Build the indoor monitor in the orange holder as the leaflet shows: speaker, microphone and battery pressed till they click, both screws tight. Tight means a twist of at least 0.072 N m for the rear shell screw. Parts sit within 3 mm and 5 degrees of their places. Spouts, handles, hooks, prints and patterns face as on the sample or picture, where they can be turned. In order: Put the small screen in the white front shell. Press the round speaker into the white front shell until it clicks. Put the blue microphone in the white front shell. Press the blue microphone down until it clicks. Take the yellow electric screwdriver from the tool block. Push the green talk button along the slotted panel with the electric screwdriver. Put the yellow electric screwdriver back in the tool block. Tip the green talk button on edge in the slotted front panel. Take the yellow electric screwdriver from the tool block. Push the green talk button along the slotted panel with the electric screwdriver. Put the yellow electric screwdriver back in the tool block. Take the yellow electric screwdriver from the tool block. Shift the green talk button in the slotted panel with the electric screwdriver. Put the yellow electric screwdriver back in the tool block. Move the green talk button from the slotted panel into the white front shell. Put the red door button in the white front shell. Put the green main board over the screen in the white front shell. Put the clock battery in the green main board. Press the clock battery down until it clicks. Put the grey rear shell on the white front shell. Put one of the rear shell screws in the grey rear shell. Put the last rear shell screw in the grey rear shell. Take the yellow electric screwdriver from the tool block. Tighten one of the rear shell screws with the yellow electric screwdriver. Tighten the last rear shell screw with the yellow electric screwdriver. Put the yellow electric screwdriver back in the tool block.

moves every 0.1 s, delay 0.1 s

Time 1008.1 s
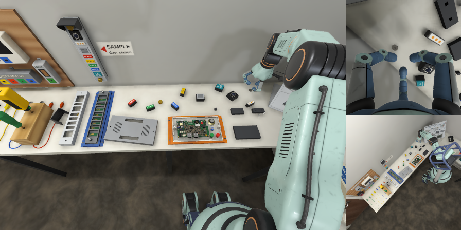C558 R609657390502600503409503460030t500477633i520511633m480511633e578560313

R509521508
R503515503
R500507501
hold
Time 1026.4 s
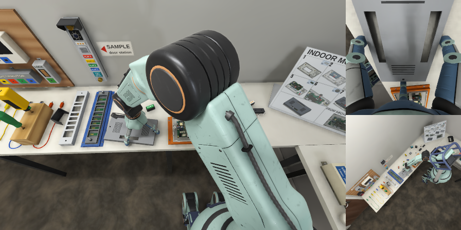C558 R461665329500600500561500580142t500417645i573542645m428541646e505539290

Rt500507503i488493505m512493505
Rt500510503i485490505m515491505
Rt500510503m513493504
hold
Rt500510503m511494503
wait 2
R500495500
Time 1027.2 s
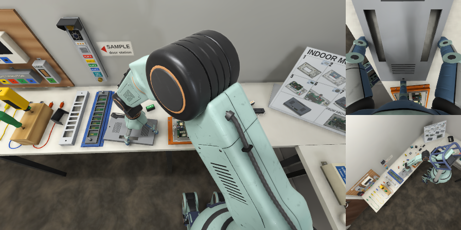C558 R460665329499600500561500580142t500417646i571541646m431539647e505539290

R500489500
R500478500
R504469499
R519469500500499500500i488491505m510494504
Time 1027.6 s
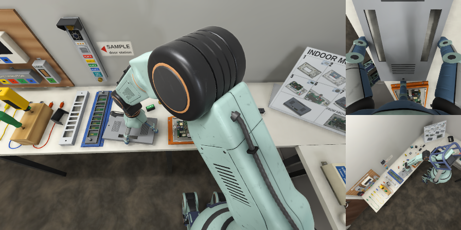C559 R461658329500600500561500580142t500417646i570541646m431539647e508533287

R536476501500498500500
R547487502500497500500
R553495502500497500500
R554500502500497499500
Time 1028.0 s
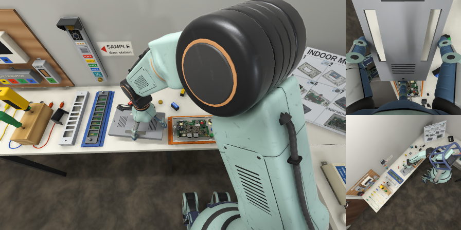C558 R477650330499600500558500582142t500418646i571541646m431539647e520524284

R554500502500497499500t501511503i488490504
R554500502500497499500
R555500502500497499500
R554500502500497500500
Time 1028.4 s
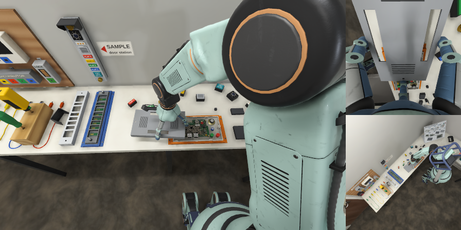C558 R498650330499600500554500584142t500418646i571541646m431539647e529521283

R555499502500497500500
R555499502500497499500
R553500502500497499500
R547503502500498499500
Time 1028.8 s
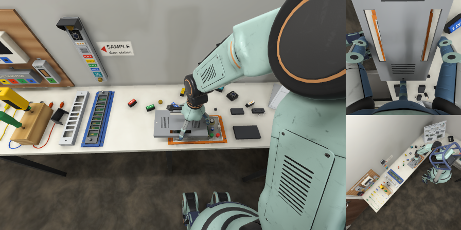C558 R524650331499600500550500587142t500418646i571541646m431539647e542517281

R537505501500498499500
R523508501t501511503i488489504m509493503
R511509500
R504506500
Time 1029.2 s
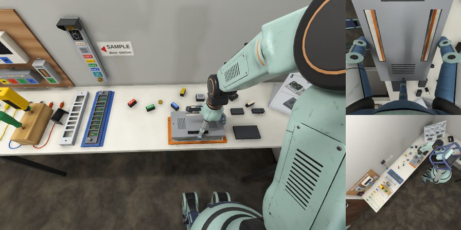C558 R538653331499600500548500588142t500417645i571540646m431539647e546518283

Rt501512504i489490504m509494503
hold
hold
hold
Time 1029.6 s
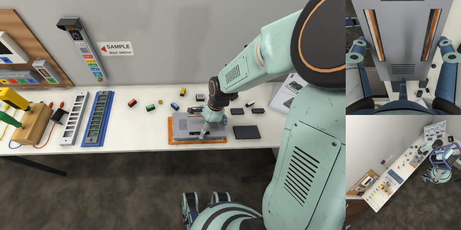C558 R539654331500600500548500588142t500417645i571540646m431539647e546518284

R499503501t501512504i489489505m508495503
R499507501
R499509501500501501500t501512504i488489505
R500510501t501512504m507494503
R500509501t501512504
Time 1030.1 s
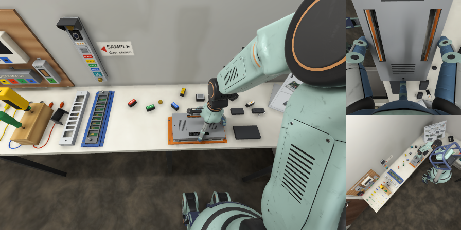C558 R538656331500600500548500588142t500417646i572540646m431539647e545520286

R500508500t501512504
R500507500t501513504
R500506500t501513504m507495503
R500503500t502512503
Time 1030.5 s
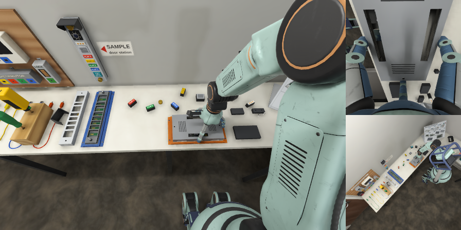C558 R538661331499600500549500587142t500417646i571540646m431539647e545522289

Rt502512503
Rt502512504
Rt502512504m507495502
R500501500t501509503i491492504m505496502
Rt500503501i497497502m502499501
Rt500499500i501500500m499501500
Rt500497499i502501499m497502499
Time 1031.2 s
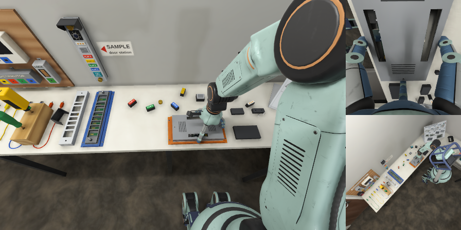C558 R538661331499600500549501587142t500415645i573541646m429540647e545522290

Rt500496498i503502498m496502498
hold
Rm499500499
Rm499501500
Rt500501500i499500500m499501499
Rt500502501
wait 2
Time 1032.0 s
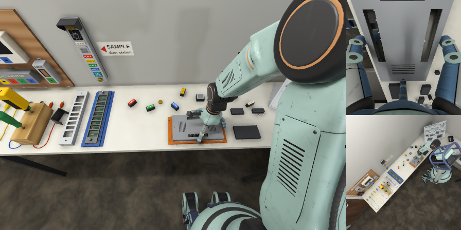C558 R538661331499600500549500587142t500414644i574543644m426542644e545522290

hold
R500496500
R500490500
R500483500
R500479500
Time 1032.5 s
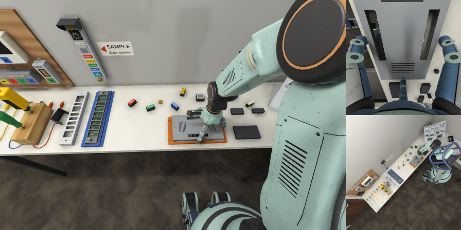C559 R538659331499600500549500587142t500414644i574543644m425543644e545521288

R500482500
R500488500500500499500
R500494500
hold
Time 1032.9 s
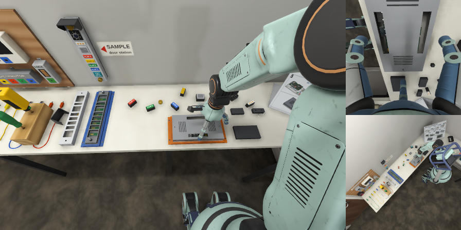C558 R538651331500600500549500587142t500414644i574543644m425543644e546517282

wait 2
Ri500500501m501500501
Rt500502501i498499501m502499501
Rt500503502i497499502m503499502
Rt500503502i497498502m503499502
hold
Rt500501501
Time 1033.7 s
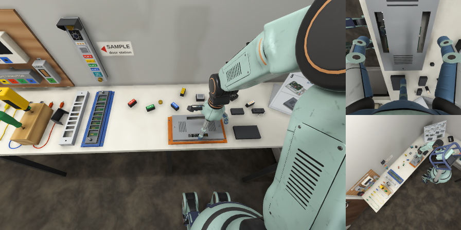C558 R538651331500600500549500587142t500417646i572541646m428542646e546517282

hold
hold
R505500501500498500500t500506500i494497500m505497500
R511500503500497499500t500513500i489494500m511494500
R521501505501495499500i490495500m510494500
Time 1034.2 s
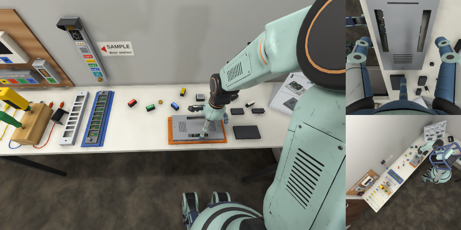C558 R541651332500600500546500589135t500424647i565537647m435538647e547517282

R529501507502492499500t500509499i491495499m509494499
R534501509503491498500t500506500i491495500m509494500
R535501509503491498500t500505500i490494500m510494500
R535501509502491498500t500505500i490494500m510494500
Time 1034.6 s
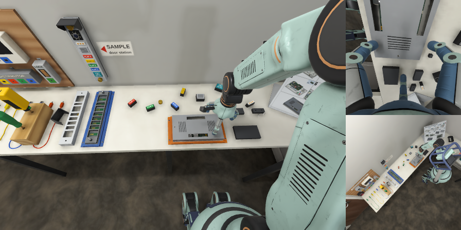C558 R553652335502600504536496593112t500434647i555532647m445531647e550517283

R536501509502491497500t500507500i490494500m510494500
R535501509503491497500t500508500i490494500m510494500
R535501509503491497500t500508500i490494498m510494498
R536501509502491497500t500508500i490494494m510494494
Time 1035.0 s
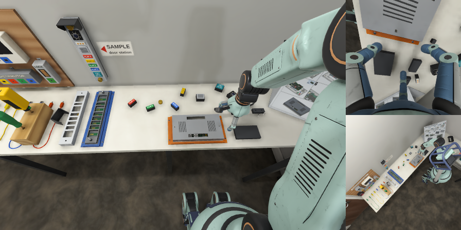C558 R568652339504600507523492597088t500443647i543524647m457524647e556518284

R535501509502491497500t500509500i490494490m510494490
R535501509502490497500t500509500i489494488m511494488
R535500508503490497500t500511495i490494492m510494492
R536501508503491497500t500512491i490495496m510495496
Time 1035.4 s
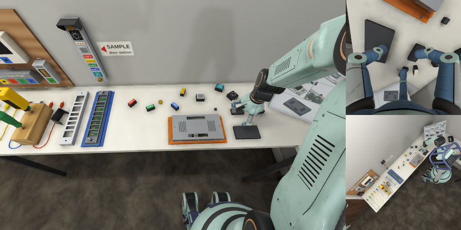C558 R585653343506599512506488599055t500456646i527516634m473515634e563521286

R535501509502491497500t500512488i491495499m509495499
R535501509502491496500t500512490i495497499m507496499
R535502509502491496500t500509494i495497499m505497499
R532506508502492497500t500507498i495497500m504498500
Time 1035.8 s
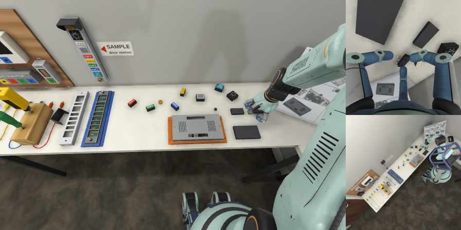C558 R601653347509598516492485599032t500471633i519511633m482510633e570524289

R529510507501493497500t500505500
R519512504501495498500t500505500m502499500
R507511502t500507500
R501506500
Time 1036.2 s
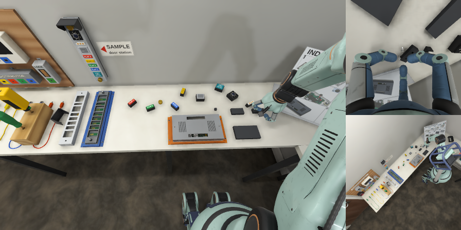C558 R609658349509598518484484597022t500478633i515509633m484509633e575528292

R500502500t500500499i499500499m501499499
Rt500501499i497498498m504498498
Rt500499500i500500499m500499500
Rt500503500i498499499m502499499
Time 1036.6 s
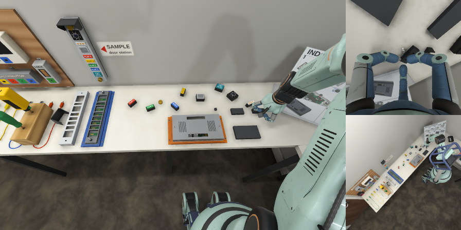C558 R609659349510598518484484597018t500480632i513508632m487508632e575528292

Rt500502501i502501501m498501501
hold
hold
R499504500
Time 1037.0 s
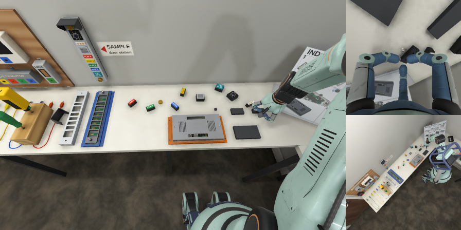C558 R609658349510598518484484597018t500482633i515509632m485508632e575528292

R499508500
R499512500500500499500
R498514499
R499513499
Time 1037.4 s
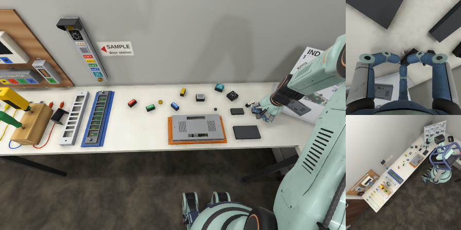C558 R609663349510598518484484597019t500482633i515509632m485509632e576531294

R500510500
R500507500
R499506500
hold
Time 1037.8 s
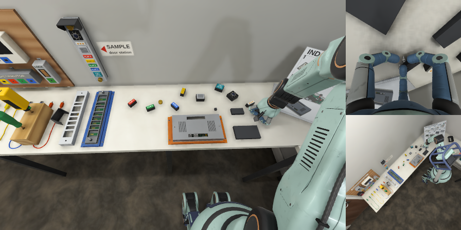C558 R609666349511598518484484597019t500482633i515509632m485509632e577533296

R500501500
Rt500505500i496498500m504498500
hold
Rt500505500i496497500m504498500
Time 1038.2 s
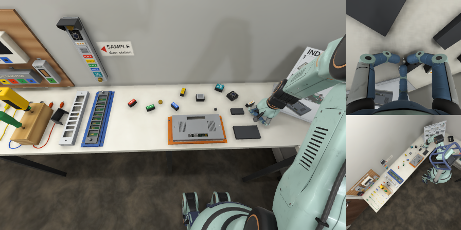C558 R609667349511598518484484597013t500486633i513508633m487507633e577533296

Rt500505500i496497500m504498500
Rt500505500i496497500m504498500
Rt500505500i495498500m504498500
Rt500505500i499500500m501500500
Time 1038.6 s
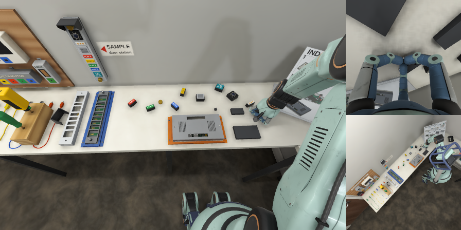C558 R609667349511598518484484597003t500491633i509505633m491505633e577533296

Rt500501498i498499498m502499498
Rt500502497i495497496m505497496
Ri494496495
hold
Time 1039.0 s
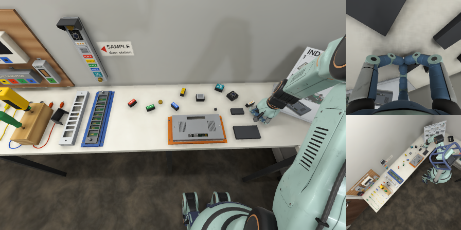C558 R609667349511598518484484597003t500492632i509505633m491505632e577533296

Ri495498497
Ri495498496
hold
hold
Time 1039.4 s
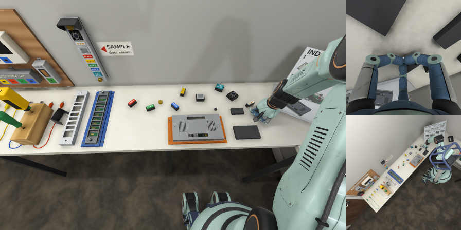C558 R609667349511598518484484597003t500492632i509505633m491505632e577533296

R500498500
R500495500
R500493500
R500492500
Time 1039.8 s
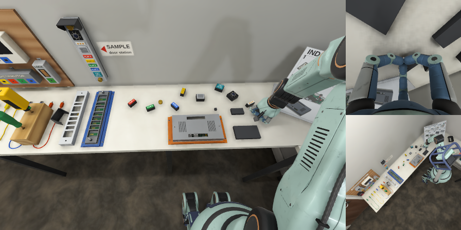C558 R609665349511598518484484597003t500492632i509505632m491505632e576532295

R500488500
R500485500
R500487500
R500491500
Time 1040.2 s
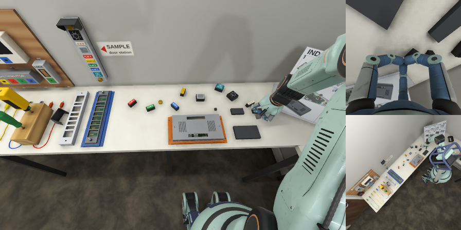C558 R609660349511598518484484597003t500492632i509505632m491505632e575529293

R501495500
hold
hold
hold
R499495500m506499497
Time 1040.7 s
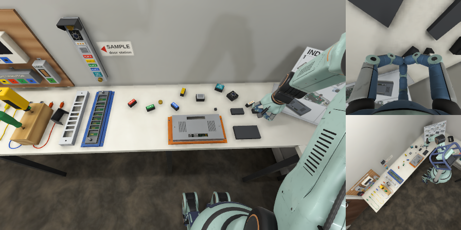C558 R609658349511598518484484597003t500492632i509505632m491505632e575528292

R496490500
R486486498
R474486495
R461491493
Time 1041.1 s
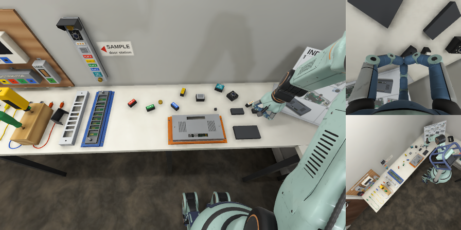C558 R605654348511598518484484597003t500492632i509505632m492506633e570524288

R452497492
R448500491
R447500491
R447500490m504496496
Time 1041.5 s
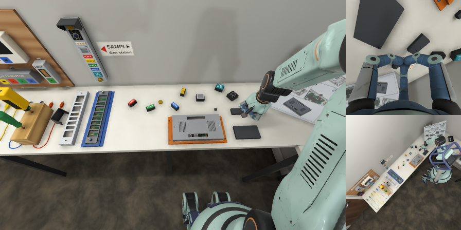C558 R584652345511598518484484597003t500492632i509505632m492506633e560519285

R447500490500500501500
R447501490
R447501490
R447500490
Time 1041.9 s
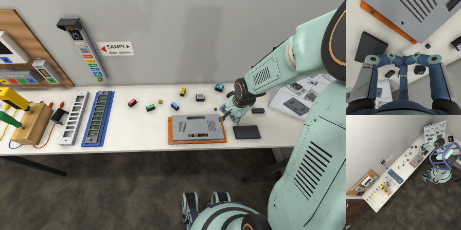C558 R561652341511598518484483597003t500491633i509505632m491505632e551517283

R447500490
R447500491
R446501490
R448501490
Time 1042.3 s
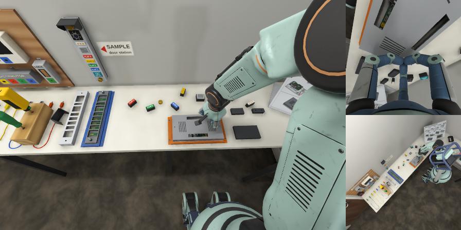C558 R538652337511598518484484597003t500491633i509505632m491505632e541517281

R447501490
R446500490
R449501490499500502500
R455503492
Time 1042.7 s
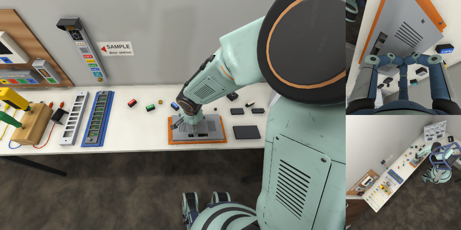C558 R518652333512598519484483597003t500491633i509505632m491505632e534518281

R465505494500500501500i496497498
R478507496
R489508498
R496506499
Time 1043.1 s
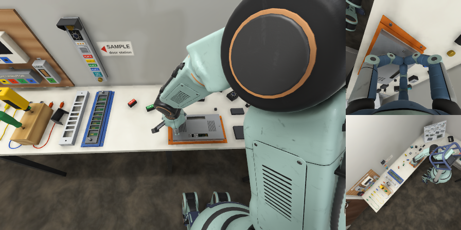C558 R502655330511598518484484597003t500491633i509505633m491505632e526521282

hold
hold
hold
hold
R501502500499500501500
